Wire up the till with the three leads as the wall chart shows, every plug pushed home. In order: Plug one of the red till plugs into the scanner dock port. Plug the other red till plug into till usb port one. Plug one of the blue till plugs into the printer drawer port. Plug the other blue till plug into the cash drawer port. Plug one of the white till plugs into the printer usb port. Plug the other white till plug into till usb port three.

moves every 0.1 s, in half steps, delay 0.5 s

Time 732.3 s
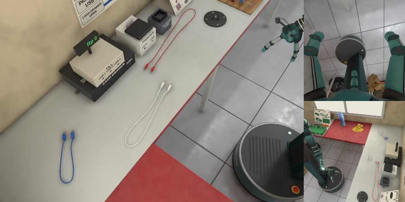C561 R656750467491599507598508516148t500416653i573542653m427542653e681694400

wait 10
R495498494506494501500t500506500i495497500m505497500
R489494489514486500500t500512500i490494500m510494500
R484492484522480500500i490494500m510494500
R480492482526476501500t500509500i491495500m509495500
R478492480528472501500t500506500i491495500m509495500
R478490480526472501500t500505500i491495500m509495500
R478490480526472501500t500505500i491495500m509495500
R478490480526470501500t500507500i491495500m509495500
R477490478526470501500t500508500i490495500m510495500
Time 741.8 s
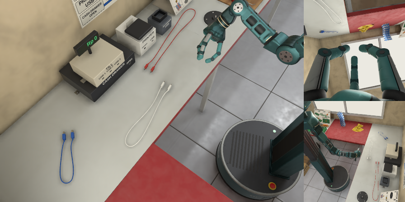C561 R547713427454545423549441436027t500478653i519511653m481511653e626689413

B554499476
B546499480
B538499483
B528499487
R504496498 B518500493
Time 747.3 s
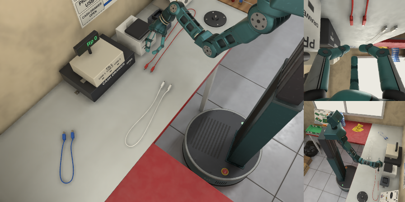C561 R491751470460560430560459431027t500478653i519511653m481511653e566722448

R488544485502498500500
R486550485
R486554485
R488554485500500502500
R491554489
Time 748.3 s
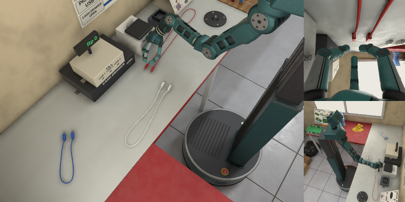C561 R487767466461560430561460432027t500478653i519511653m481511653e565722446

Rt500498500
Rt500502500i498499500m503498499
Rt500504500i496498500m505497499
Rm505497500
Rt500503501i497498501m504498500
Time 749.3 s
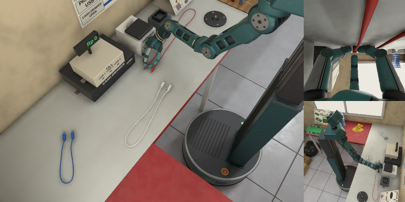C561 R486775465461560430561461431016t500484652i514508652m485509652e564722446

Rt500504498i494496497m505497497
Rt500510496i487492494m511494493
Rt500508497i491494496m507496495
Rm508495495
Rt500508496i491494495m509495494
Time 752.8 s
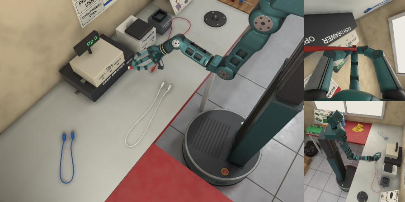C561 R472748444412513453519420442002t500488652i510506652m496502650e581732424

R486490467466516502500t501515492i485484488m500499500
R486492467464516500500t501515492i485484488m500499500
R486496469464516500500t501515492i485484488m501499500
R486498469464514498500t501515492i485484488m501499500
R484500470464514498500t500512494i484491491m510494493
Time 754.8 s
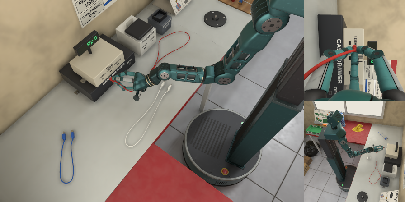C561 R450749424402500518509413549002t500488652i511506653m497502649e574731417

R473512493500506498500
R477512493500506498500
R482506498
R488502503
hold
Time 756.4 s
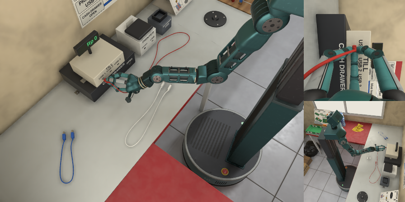C561 R442752424403501523510413549002t500488652i511506653m497502649e566729417

Rt500518490i478487485m514492489
hold
Rm514492489
R493498505
R489498507
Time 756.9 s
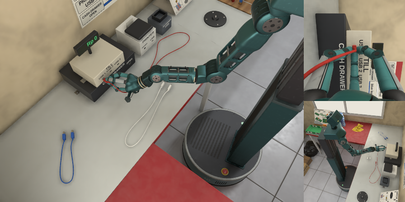C561 R442752425403501522510413549002t500488652i510506653m497502649e565728417

R487498508
R485498508500500500500
R483500510
R481498510
R479498510
R477498511
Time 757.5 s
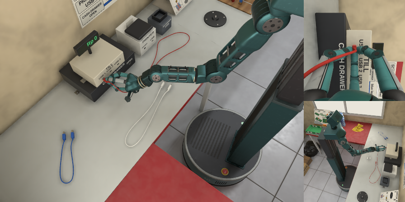C561 R441752425403501522510413549001t500488652i510506652m497501649e565728417

hold
hold
hold
hold
R492500503
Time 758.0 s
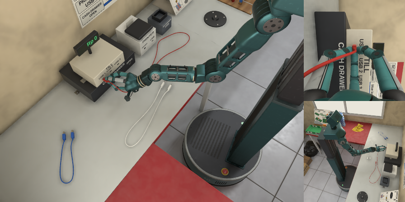C561 R441752426402502522510413549001t500488652i510506652m498501648e563728417

R498500502500500500500t500517491m512493492
R498500502t500511493i485491490m506497495
Rt500500498i498499497m494504502
Rt500492500i507504500m485509504
Rt500491500i508505500m483510505
Rt500492501i508505501
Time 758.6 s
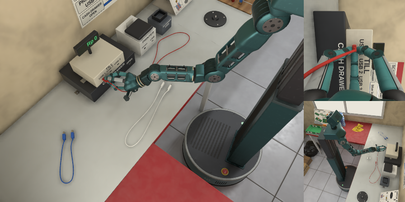C561 R440752426402501522510413549000t500488652i510506652m498501648e563728418

Rt500496501i504502501m494503502
Rt500500501m496503502
R500500500502500498500t500501500m496502502
R500498498509498493500m496503502
R499494494519496488500
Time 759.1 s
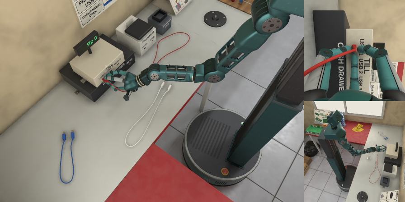C561 R440752427402502522510413549020t500480652i516509652m486508651e563728418

R500492496524496483500m496502502
R500494498526496481500
R500494498526498479500m497502501
R500494498526498479500
R500496498526496479500m498501500
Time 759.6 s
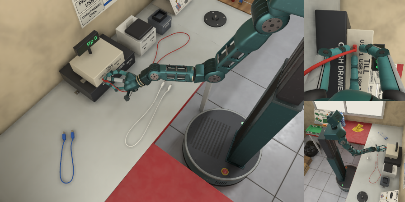C561 R440752426402504521506411545025t500479652i519511653m483510652e563728417

R498496498526496479500
R498496498524496477500
R498496498524498477500m500500499
R498496498524498479500
R498496498526496479500m501500500
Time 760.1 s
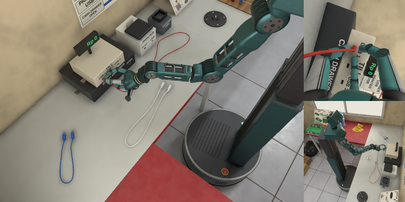C561 R440751425404517520488403523027t500479652i519511653m480511653e560727416

R498496498526496477500m501499500
R498496498524498477500
R498496498524498477500m501499500
R498496496524498477500
R496496496524498477500
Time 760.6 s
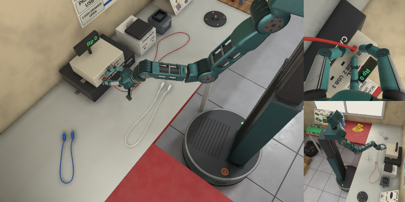C561 R440750425408531523469405500027t500479652i519511653m480511652e554724414

R496498496524498477500
R498498496524498477500
R498498496524500477500
R496498496524500477500
R496498498524500477500
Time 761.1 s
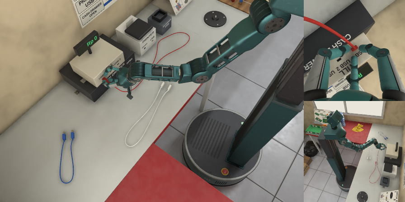C561 R440750425415544529450416479026t500479652i519511653m482511652e546719411

R496498496524498477500
R496498496523498475500
R496498496523500475500
R496498496522500477500m498501501
R496498498512500485500
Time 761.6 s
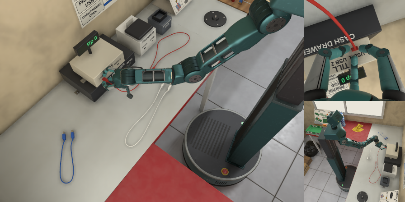C561 R439750424425554538434435462025t500479652i519511653m483510652e537711406

R498496500
R498496502
Rm497502502
hold
Rt500503500i497498500m500500501
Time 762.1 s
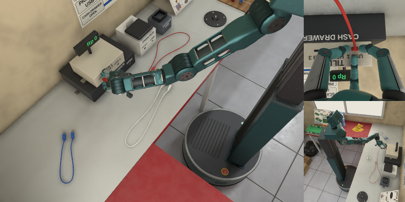C561 R438749423436559549424459450024t500479652i519511653m483510652e526699401

Rt500505500i495497500m503498501
hold
R500502502t500505500i495497500m504498500
Rt500499500i500500499m505497500
Rm505497500
Rt500499499m505497500
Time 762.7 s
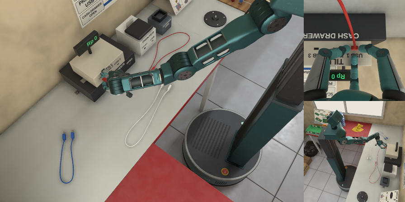C561 R438749423437560549423460450022t500481652i517510653m485509652e525696400

Rm505497500
Rt500501500
Rt500506498i493496497m506496496
Rt500509497i489494495m509495494
Rm507496494
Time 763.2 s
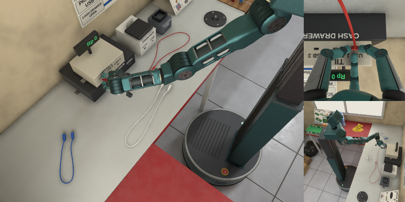C561 R438749424437560549423460450016t500482653i517510653m491505653e525696400

Ri489494495m505497497
Rt500508496i488493494m504498497
Rt500510495i486492493m505497497
Rt500512494i484491491m507496495
hold
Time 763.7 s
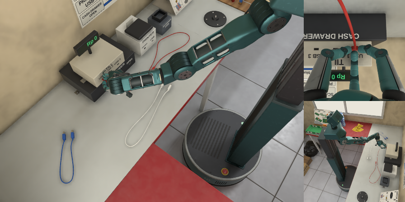C561 R438749424437560549423460450006t500484652i515509652m499500649e525696400

hold
R504500498
R507500495
R511500493500500498500t500512494i483490491m507496495
R515500488t500514493i481489489m509495493
R520500484t500516492i480488487m511494492
R528500479t500517491i479487486m511494491
R534500476i479487486m510494493
R530498480t500514492i482489488m506497496
R533494490498500504500t500512494i485490491m503499499
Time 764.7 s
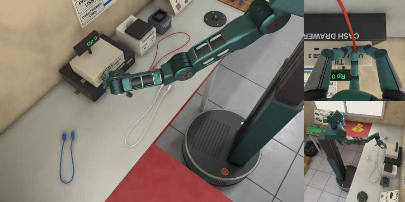C561 R438749424437560549423460450006t500485652i515509652m500500648e526698400

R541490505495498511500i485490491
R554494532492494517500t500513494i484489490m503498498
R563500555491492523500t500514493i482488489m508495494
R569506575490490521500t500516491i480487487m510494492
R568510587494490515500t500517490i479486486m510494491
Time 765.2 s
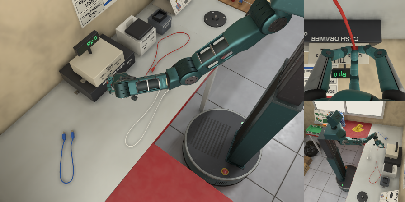C561 R444749419437560549423460450006t500485652i515508652m502499647e531704399

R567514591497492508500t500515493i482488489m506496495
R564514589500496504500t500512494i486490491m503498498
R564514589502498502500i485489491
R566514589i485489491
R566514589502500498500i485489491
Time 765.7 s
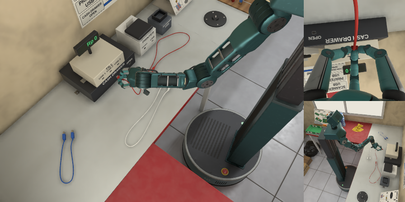C561 R457748426428555542431448450007t500484652i514508652m503498647e553723407

R564514589504500498500i486489491
R564512587506502495500i486489491m502498498
R564514587504504496500i485488490m503498497
R564514587504506496500i485488490
R566514587505508493500i486489491m502498498
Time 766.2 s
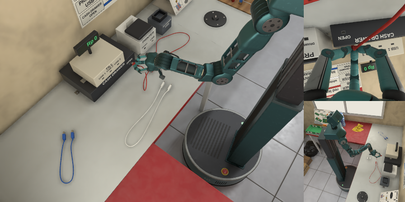C561 R476752451422551537437443447008t500484652i514508652m504498646e573731417

R564512587505508493500i485488490m503498498
R564514587503508494500t501515492i483487488m505497496
R564514587503508494500t501516492i481486487m507496495
R564512587505508493500t501517491i480485486m508495494
R564512589505508491500i480485486
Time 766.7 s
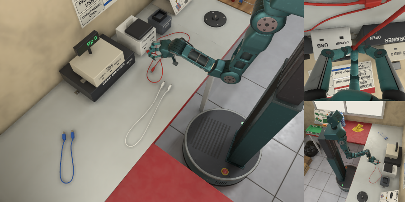C561 R492755473424553539435446446008t500484652i514508652m503498646e585733419

R564514589505506491500i480485486m507495494
R561516592503506492500i480485486
R550518589501504492500i480485486
R526518573501502492500t501517491i480485486
R504518550t501517491i480485486
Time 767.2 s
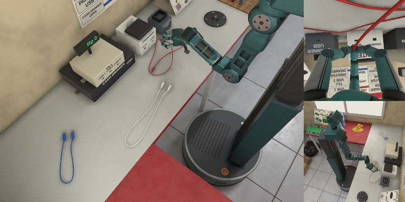C561 R511759498431556546428453449007t500485652i514508652m504498646e587733421

R497510525t501517491i480485486m507496495
Rt501515492i483486488m504497497
R500500498t501512494i486488491m500499500
Rt501512494i486488491m500499500
Ri486487491m500499500
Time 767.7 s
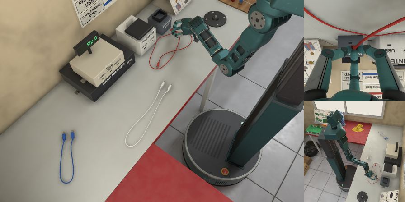C561 R525763521436560549424459450008t500485652i514508652m504498646e584732429

Rt501513494i486487491m501499500
R496506502500500498500i486487490m501499499
R492514503i486487490m501499499
R491518505500500498500t501513493i486487490m501499499
R491516505500500498500t501513493i486487490m501499499
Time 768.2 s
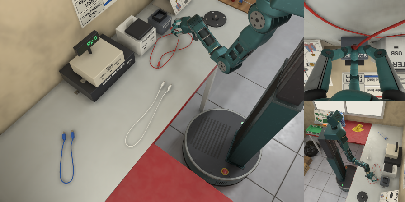C561 R525765524437560549423460450008t500484652i514508652m503498646e583731432

R491510505t501513493i486487490m501499499
R493504505t501513493i486487490
R496500504i486487491m500499500
R498498502i486487491m500499500
Ri486487491m500499500
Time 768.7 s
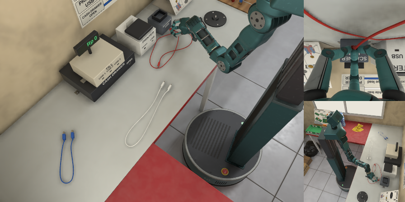C561 R524767525438561549423461450007t500484652i514508652m503498646e582731433

Ri486487491m500499500
Ri486487491m500499500
R498500502t501513493i486487490m500499500
R496500502t501513493i486487490m500499500
R496500502t501513493i486487490m500499500
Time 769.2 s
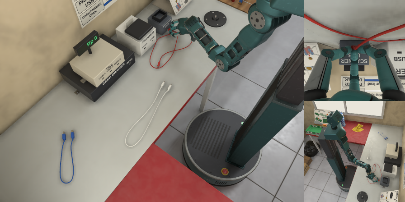C561 R522769526438561549422461450007t500485652i514508652m503498646e581730434

R496500500t501513493i486487490m500499500
R498498502t501513493i486487490m500499500
R500498504t501513493i486487490m500499500
R498500502t501513493i486487490m500499500
Rt501513493i486487490m500499500
R498500500502498500500t501513493i486486490m500499500
R500500502i486486490m500499500
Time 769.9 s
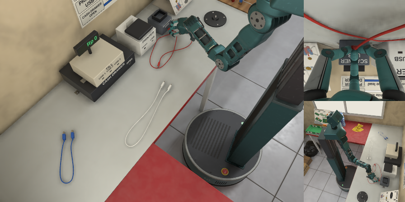C561 R521769526438561549422461450007t500485652i514508652m503498646e580730435

R498500504i486486490m499499500
R494500503i486486490m499499500
Rt501514493i486486489m500498499
Rt501516492i484484488m503497498
R496500502t501517491i482483486m505495496
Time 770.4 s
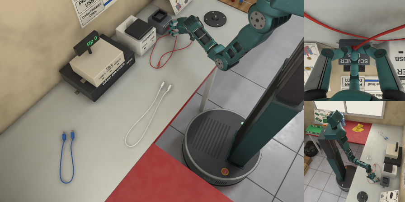C561 R521769527438561549422461450007t500484652i514508652m503498646e580730435

Rt501518491i481483486m506495496
Rt501518491i481483486m505495496
R494500503t501518490i481483486m505495496
R491502505t501517491i481483486m504496496
R489502507t501517491i481483486m504496496
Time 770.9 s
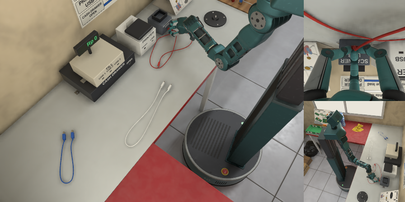C561 R521768527438561549423462450007t500484652i514508651m503498646e580730435

R491502507t500514493i484491490m509495493
R493500507
Rt500501502i500500503m492505507
hold
Rt500503501
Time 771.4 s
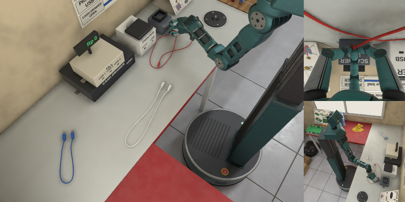C561 R521768527438561549423462450007t500485651i514508651m504498646e580730436

R500500500t500506500i495497500
R500500500500502500500t500499499i500500499m488507502
R506498495500508500500t500493499i506503499m485509502
R513496490500516500500t500490499i508505499m485509501
R519496494500524500500
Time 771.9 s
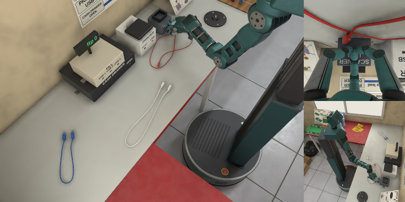C561 R518768529438561549423461449004t500486653i512507653m502499648e578729437

R520496500500532502500
R515500504500536502500
R509502505500536500500
R500504504500536500500
R494504503500536500500
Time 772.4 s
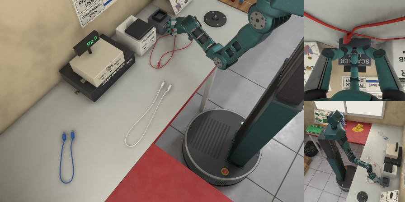C561 R520768528441561552420461454017t500482653i515509652m486508652e579730436

R494508501500534500500
R496512502500528500500
R498518502500516500500
R498522500
R500522500
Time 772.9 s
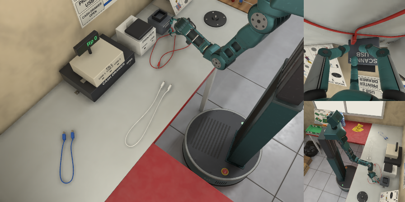C561 R524768529459560568410460481027t500478653i519511653m481511652e575729436

R500518500
R500512500
R500508500
R500506500
hold
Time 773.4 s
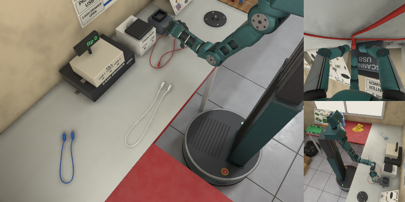C561 R523772530473560576408460499027t500478653i519511653m481511652e569726439

hold
Rt500504500i497498500m503498500
Rt500505500i496498500m504498500
Rt500505500i496498500m504497500
Rt500505500i496498500m505497500
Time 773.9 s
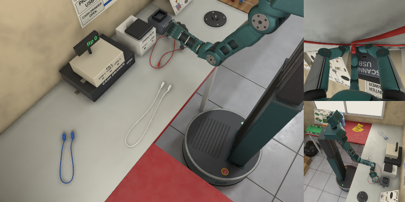C561 R523775530473560576408460499026t500479653i519511652m481511652e569726440

Rt500505500i496498500m505497500
Rt500505500i496498500m505497500
Rt500505500i496498500m505497500
Rt500500499i500500499m505497500
Rt500502499i498499499m502499499
Rt500510496i489493494m510494494
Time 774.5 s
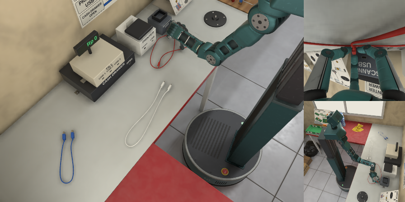C561 R523775530473560575408460499016t500484653i515508652m485508653e569726440

Rt500516492i481489489m517490488
Rt500517491i479488487m519489487
Ri481489488m517490488
Rt500517490i479488486m518489487
Rt500518490i478487485m519489486
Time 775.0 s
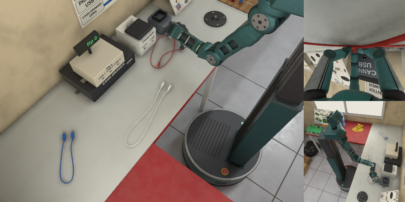C561 R523775530473560575408460499010t500487653i513508653m491505653e569726440

hold
hold
R502500498
R506494495
R509488493
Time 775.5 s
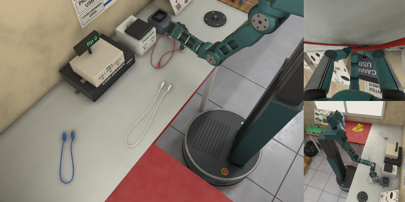C561 R523775530473560576408460499005t500489652i512507652m493504651e569726440

R511478489t500515492i480489488m514492491
R509472473498500504500t500514492i482489489m511494493
R501472454495498509500t500513493i483490490m509495494
R482476434488496517500t500514492i482489489m511494493
R461478422483494528500t500516491i480488487m513493491
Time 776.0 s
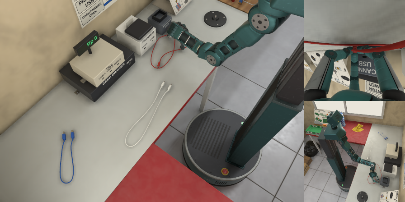C561 R524774529473560575408460499004t500490652i512507652m494503650e570726439

R448482417482492532500t500517490i478487485m514492490
R442484416482492532500t500518489i477486484m515491489
R440484418482492532500i477486484
R438484418480492533500t500518490i477486485
R440486418480492533500
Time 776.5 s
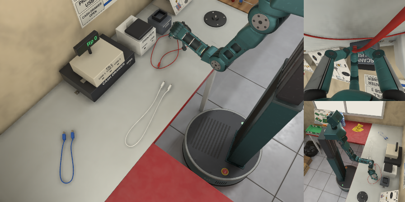C561 R525769522470561573410456499003t500489652i512507652m495503650e575729433

R440486418480492533500i477486485
R440486418480492533500i478485484m515492490
R440486418480492533500i478485484
R438486418480492535500i478485484
R440486418480492535500i478485484
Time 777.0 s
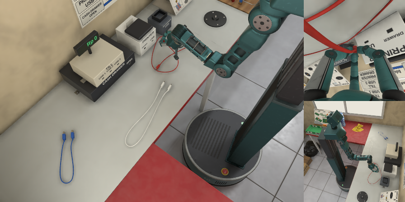C561 R508764497446560559428431504003t500490652i512507652m495503650e579731426

R440486418480492533500i478485484
R440486418482492532500i478485484
R440488418482492532500i478485484
R440488416480490533500i478485484
R440488418480490533500i478484484
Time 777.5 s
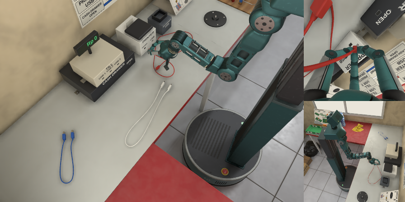C561 R492759475426550545451414514003t500490652i512507653m495503650e582732422

R440488418480492533500i478484484
R438488418480492535500i478484484m514492491
R436488419482492534500i478484484
R435490421482492532500t501519489i478484483
R433494427481492530500t501519489i478484483
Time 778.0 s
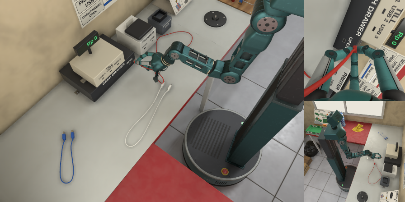C561 R477756455413535534473407526003t500490652i512507653m495503650e584733419

R438500455486494522500t500518490i478487485m517490488
R452508483493496513500
R472506497
hold
Rt500513493i484491490m510494492
